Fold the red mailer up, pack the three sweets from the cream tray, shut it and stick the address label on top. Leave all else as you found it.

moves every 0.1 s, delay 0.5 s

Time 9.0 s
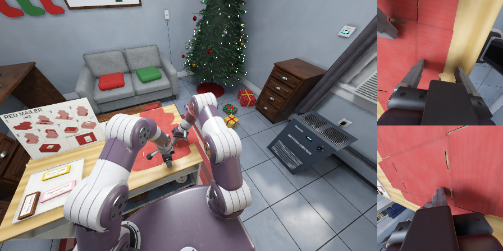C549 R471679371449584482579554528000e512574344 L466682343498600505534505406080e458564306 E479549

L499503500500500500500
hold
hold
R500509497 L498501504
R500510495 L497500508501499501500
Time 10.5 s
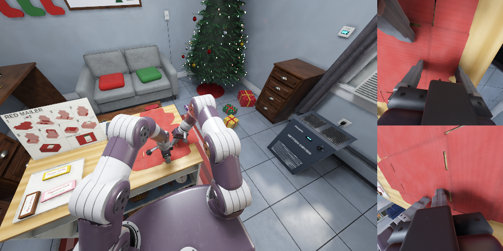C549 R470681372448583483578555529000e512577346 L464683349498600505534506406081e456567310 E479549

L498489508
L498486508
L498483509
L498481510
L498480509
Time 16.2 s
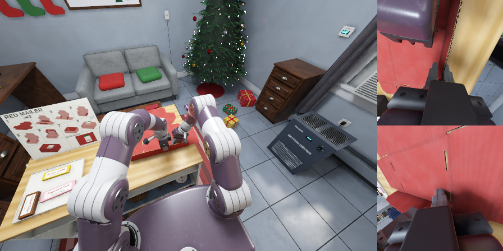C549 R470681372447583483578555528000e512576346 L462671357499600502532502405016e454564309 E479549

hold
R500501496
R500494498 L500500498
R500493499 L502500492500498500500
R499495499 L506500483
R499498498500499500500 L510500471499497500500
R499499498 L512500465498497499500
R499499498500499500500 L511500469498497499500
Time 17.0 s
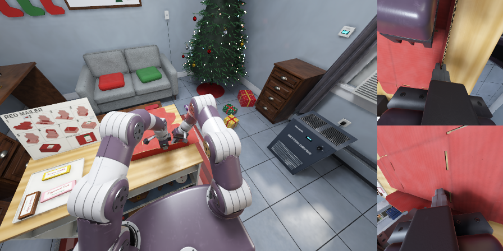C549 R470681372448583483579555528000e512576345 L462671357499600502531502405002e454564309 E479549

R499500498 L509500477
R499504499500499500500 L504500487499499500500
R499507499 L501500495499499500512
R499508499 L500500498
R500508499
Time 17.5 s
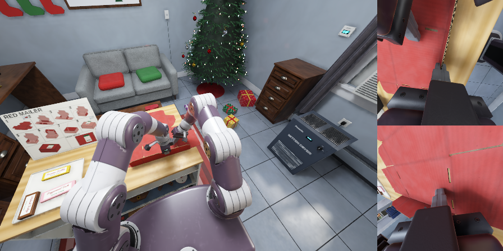C549 R470679371448584482579555528000e512575344 L466671347499600503535503406003e456559303 E479549

R500508499
R500508499500500499500
hold
hold
hold
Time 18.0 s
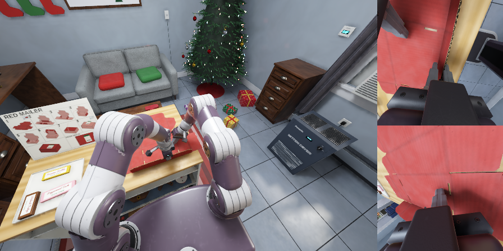C549 R470681372448583481578555529000e511576345 L468671341499600502537502407015e458557301 E479549

hold
R500508498 L494498508502501500500
R500509497 L488496516504502501529
L487494521504501502500
L488493523503500501540
L489496525502496496528
L488499526500492490515
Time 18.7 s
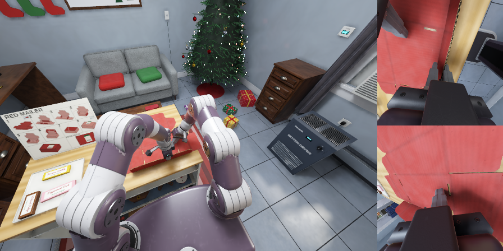C549 R470681372448583481578555529000e511577346 L468671341499600501537502407015e458557302 E479549

L487504524500489486500
L487509521500488485503
L488513516499488485500
L490516511498489485503
L493518503497489485500
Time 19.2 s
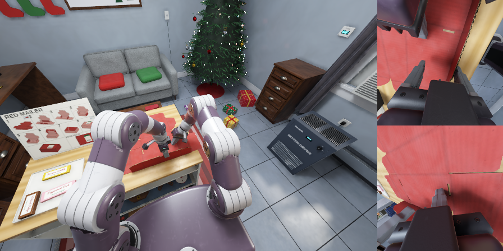C549 R470681372448583482578555530000e511577346 L461669354504600505541503409083e452560306 E479549

L496519496497489486500
L498519495498493491500
L499517497
L500514499
hold
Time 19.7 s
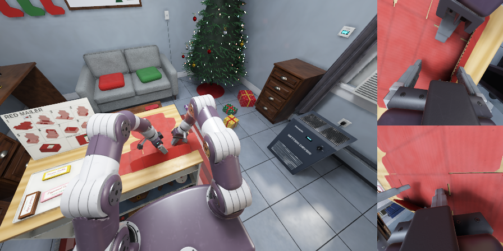C549 R470681372448583481578555529000e512577346 L457675361528596505556488418091e442567312 E479549

hold
hold
hold
hold
hold
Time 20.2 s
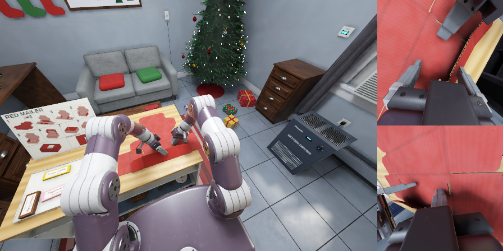C549 R469682373448583482578555530000e511577347 L456679359540592504561477424091e436572315 E479549

hold
hold
hold
hold
R500500498 L500508501
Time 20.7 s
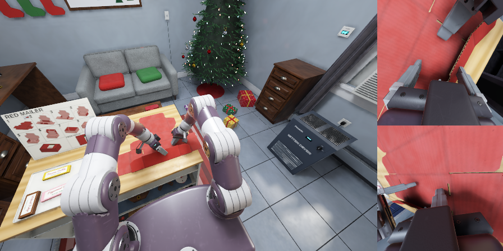C549 R470681373448583482578555530000e511577347 L456679359540592504561477424090e436572315 E479549

R501491501499500498500 L500507501
R504488511502500493500
R507487524505500488518 L500507501503500502500
R509490530506499485500
R509493531506499485536
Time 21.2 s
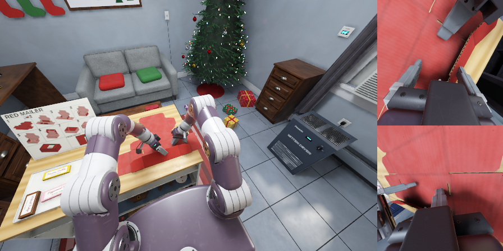C549 R470681372448583482578555530000e511577346 L456679359540592504561477424090e437572314 E479549

R508497530506500485500
R508500529506500485518
R507504528506500484500
R506507527506500485518
R505511521505500488500
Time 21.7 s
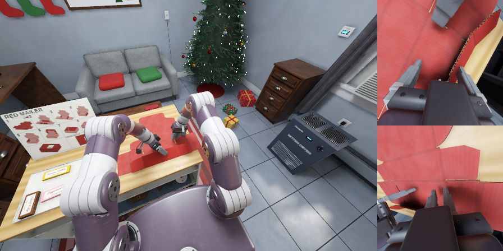C549 R473676381463592486586539533032e510573345 L456679359539592504561477424090e437572314 E479549

R504513515504501492508
R502512508503500496500
R501508503
R500505500
R500504500
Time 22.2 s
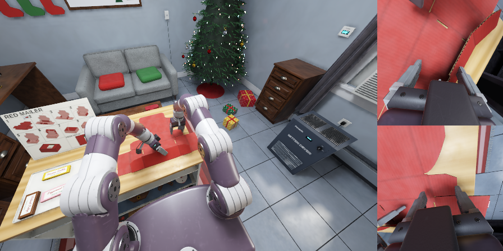C549 R477678395488599495593512536072e505578347 L456679359539592504561477424090e437572314 E479549

hold
hold
R495503498
R491502497
R490502497
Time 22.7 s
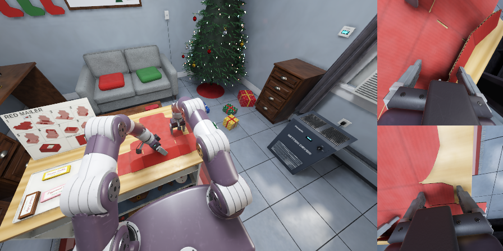C549 R478682398494600498593506536080e503584349 L456679359539592504561477424090e437572314 E479549

R492502497
R494501498499500501500
R494500498
R495498497
R495495496
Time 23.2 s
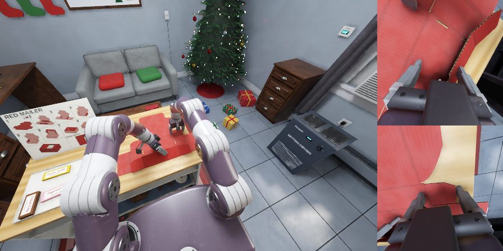C549 R476682398495600499593505536081e501584349 L456679359539592504561477424090e436572314 E479549

R496491496
R495489496
R493487495
R492485494
R490485493
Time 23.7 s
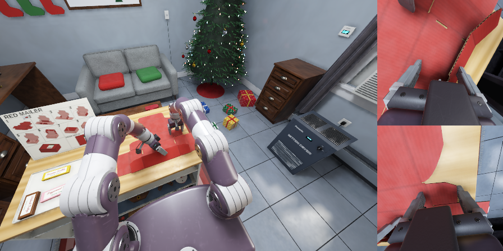C549 R475682398495600498593505536081e500584348 L456679359539592504561478424091e437572313 E479549

R488486493
R485488492
R483490491499501502500
R479493489500501504500
R475497488501501506500
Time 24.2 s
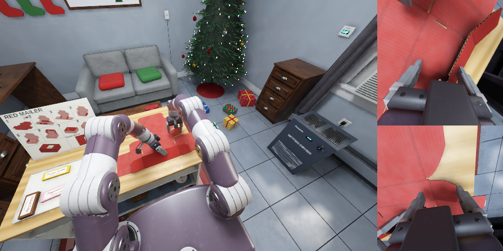C549 R473675397495600499593505536081e500580346 L456679359539592504561478424090e437572313 E479549

R473504489500501508500
R475512492499500508488 L502507500
R485524499498500506500
R498535507499500503469
R499503504499500500500 L499502504499500500500
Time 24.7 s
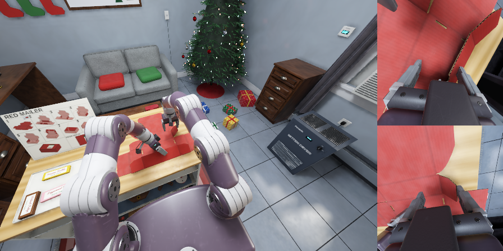C549 R465666394494600502593505536082e497574342 L455679359538592504561478424091e436572314 E479549

hold
R498478497500500500509
hold
hold
hold
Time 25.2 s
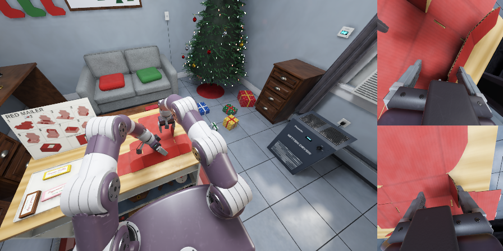C549 R460670394492600502593506535072e494578343 L456679359539592504561478424090e437572314 E479549

hold
hold
R506495503500498500500 L501505498
R514493508500496501500 L502508498
R527499513 L502508498
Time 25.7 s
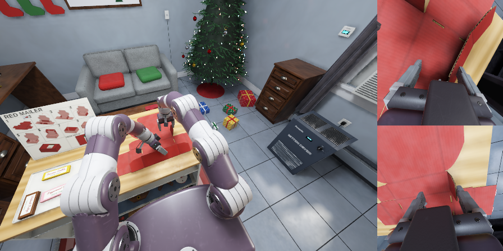C549 R460665393493600502593506535081e495574341 L456679359539592504561478424090e437572313 E479549

R536511514500499500500
R528523511499500499500
R511529504
R492520496499500500500
R478504490499500502500
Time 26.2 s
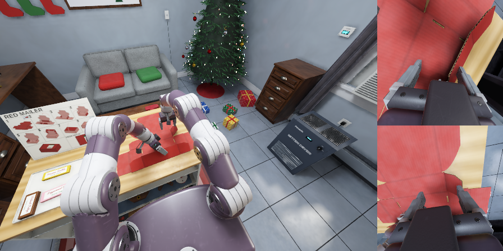C549 R464663396492600502592507539081e497573342 L456679360539592504561478424090e437572314 E479549

R472493488499500503500
R472490488499500503500
R474493491500500503500
R478495495501500503489
R490505502
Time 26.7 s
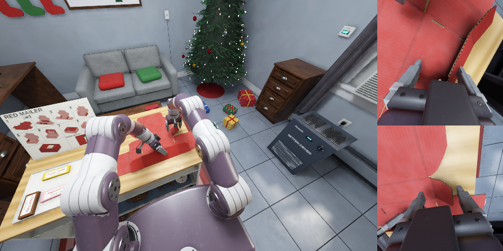C549 R470673398492600500592508539081e501579346 L456679359538592504561478424090e437572314 E479549

R503513509501500499480
R513513512503500494500
R516509512505500491478
R515505509504500493500 L502507498
R512502506501500497486
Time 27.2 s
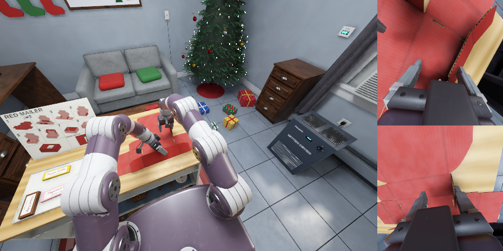C549 R458670394487599500592512539070e495578343 L456679360539592505561478424090e437572314 E479549

R508500503500500499500
hold
hold
hold
R500499500500500500493
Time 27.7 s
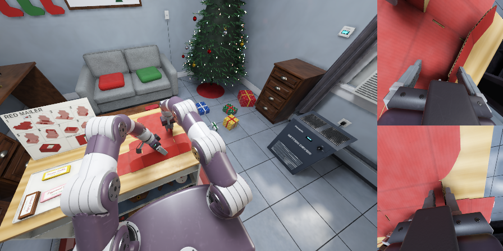C549 R465675399497600504592501539014e495583345 L456679360538592505561478424090e437572314 E479549

hold
R501499500500500500497
hold
hold
hold
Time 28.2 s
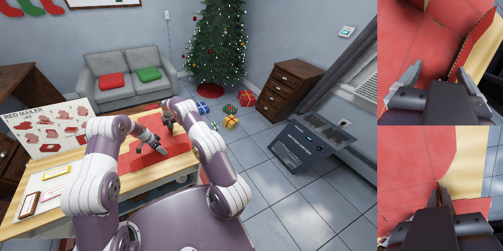C549 R465675400497600504592501539007e496583345 L456679360538592504561478424090e437572314 E479549

R502496498506500502500
R503493495511500504500
R505490489511500504500
R507488483508500503500
R510489476504500501500
R512492471
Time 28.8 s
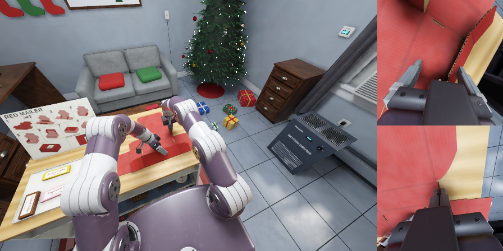C549 R465675400496600507592501539007e496581344 L456679359539592505561478424090e437572314 E479549

R513497468497499498504
R513502468495499498500
R513508468494499497500
R512513469493499496500
R511516473492499496500
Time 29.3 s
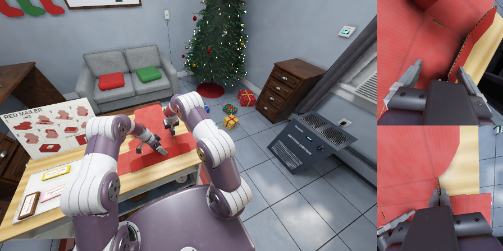C549 R468671393490597522592501538007e499569337 L456679359539592504560478423090e437572313 E479549

R509517478493499497490
R507518484
R504519489498500499500
R502519494
R501517498498500499500
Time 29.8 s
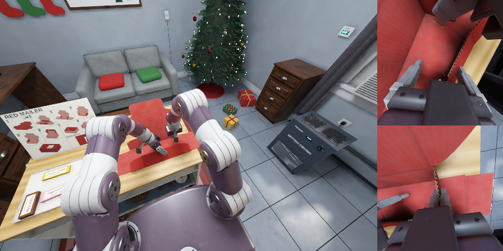C549 R474673379492598516592501538007e500563333 L456679359539592504560478423090e437572314 E479549

R500514501
hold
hold
R500510501498501499506
R502512499
